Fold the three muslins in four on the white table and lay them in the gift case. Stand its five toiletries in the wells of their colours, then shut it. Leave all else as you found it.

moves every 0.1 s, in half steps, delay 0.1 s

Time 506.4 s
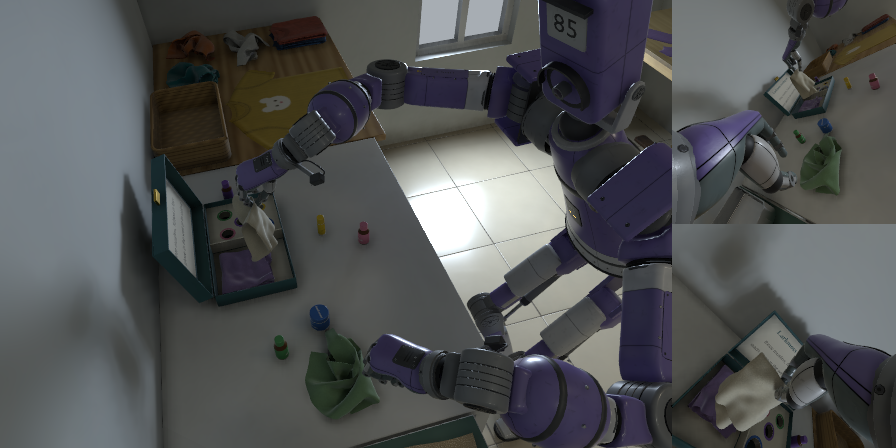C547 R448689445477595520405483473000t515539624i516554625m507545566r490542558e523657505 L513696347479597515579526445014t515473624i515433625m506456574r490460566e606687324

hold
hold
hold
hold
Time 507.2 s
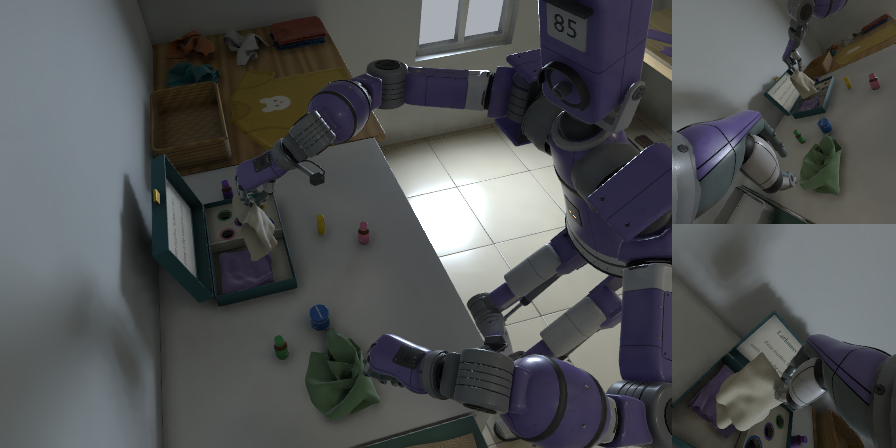C547 R448689445477595520405483473000t515539624i516554625m507545566r490542558e523657505 L513696347479597515579526445014t515473624i515433625m506456574r490460566e606687324

R536502507
R542504508501500498500
R541506507t501505499i501496499
R536506507500500496500t501506498i501495498
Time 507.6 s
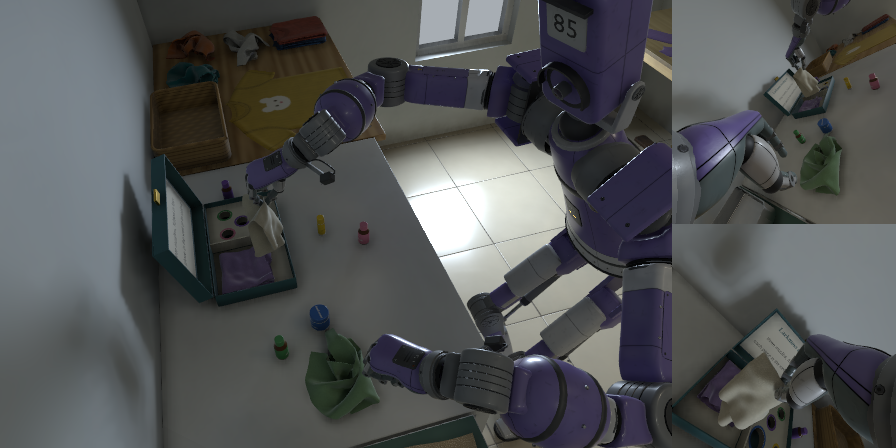C547 R454689446478595521405483474000t515539624i516554625m507545566r490542558e524657508 L513696347479597515579526445014t515473624i515433625m506456574r490460566e606687324

R538508508t501504499i501496499
R536510507500500496500i500496499
R535510508
R537514509502500497500
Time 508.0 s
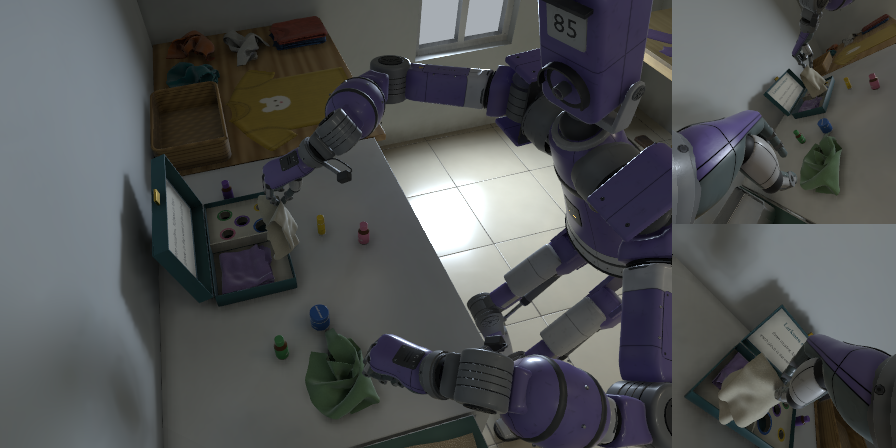C547 R462691447480596521405486474000t515539624i517554625m507545566r490542558e525658513 L513696347479597515579526445014t515473624i515433625m506456574r490460566e606687324

R537520509502500497500t501505499e509500520
R532526509500500496500
R524530506500500496500
R514536504t501506498
